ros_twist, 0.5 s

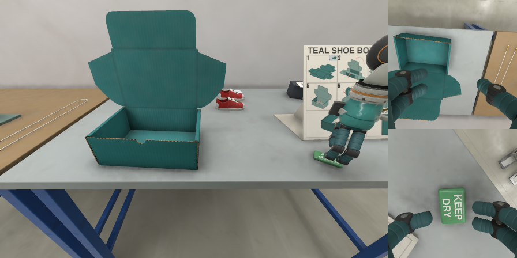R 488 -363 807, 0 -1 -100, -79 61 0, 48, tips 0 -33 130, 12 32 131, -12 32 130. L 429 252 1186, 20 1 -98, 0 100 1, 66, tips 0 42 142, 12 -41 143, -12 -41 143. Base. Head 0 32. Camera 198 0 1059, 85 0 -52, 0 -100 0

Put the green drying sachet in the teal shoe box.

right_twist: {linear: {x: 0.000, y: 0.000, z: -0.050}, angular: {x: 0.00, y: 0.00, z: 0.00}}
right_gripper: {position: 0.048}
right_thumb: {thumb_x: 0.000, thumb_y: 0.000, thumb_z: 0.000}
right_index: {index_x: 0.000, index_y: 0.000, index_z: 0.000}
right_middle: {middle_x: 0.000, middle_y: 0.000, middle_z: 0.000}
left_twist: {linear: {x: 0.000, y: 0.000, z: 0.000}, angular: {x: 0.00, y: 0.00, z: 0.00}}
left_gripper: {position: 0.066}
left_thumb: {thumb_x: 0.000, thumb_y: 0.000, thumb_z: 0.000}
left_index: {index_x: 0.000, index_y: 0.000, index_z: 0.000}
left_middle: {middle_x: 0.000, middle_y: 0.000, middle_z: 0.000}
cmd_vel: {linear: {x: 0.000, y: 0.000}, angular: {z: 0.000}}
head: {pan: 0.00, tilt: 0.00}
